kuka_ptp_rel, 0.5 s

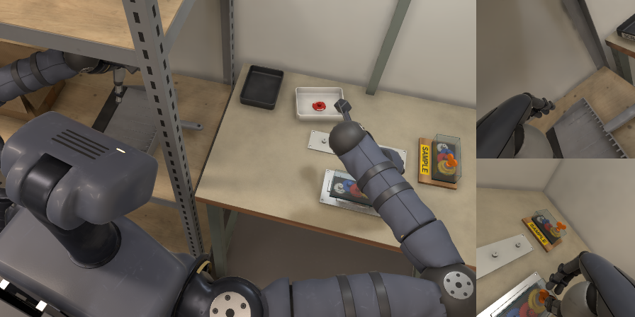R joints 106 63 -103 116 61 -99 106, 510 -359 90, 0 0 -100, 55 -84 0, 8, tips 15 35 124, 24 58 126, 6 60 125, -10 43 56, -22 41 51. L joints 64 68 -52 125 57 -89 59, 498 300 99, 0 0 -100, -98 -18 0, 96, tips 15 12 123, 21 -106 124, 4 -106 125, -13 -107 122, -28 -104 102. Torso joints 534. Camera -77 -306 982, 47 24 -85, 44 -90 0

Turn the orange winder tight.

R: PTP_REL {A1 0.62, A2 15.74, A3 1.12, A4 1.05, A5 9.62, A6 34.28, A7 -61.08}
R: GRIP(21.9)
R: SET_thumb({thumb_x 0.0, thumb_y -4.6, thumb_z -0.1})
R: SET_index({index_x -1.0, index_y 5.9, index_z -1.3})
R: SET_middle({middle_x 0.0, middle_y 3.9, middle_z 0.0})
R: SET_ring({ring_x 0.2, ring_y -2.9, ring_z 8.1})
R: SET_little({little_x -0.4, little_y -1.4, little_z 6.3})
L: PTP_REL {A1 -0.21, A2 0.03, A3 -0.11, A4 -0.11, A5 -0.17, A6 0.27, A7 -0.02}
SET_torso({t1 1.3})
